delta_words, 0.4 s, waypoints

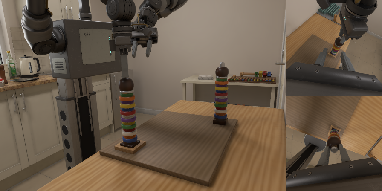R -66 82 724, 0 100 0, 8 0 -100, 31. L -11 22 822, -16 70 -70, -97 0 23, 44. Camera 379, -1 22 97, 100 5 0

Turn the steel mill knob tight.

R right 0 ccw 59 L right 0 tipaway 0
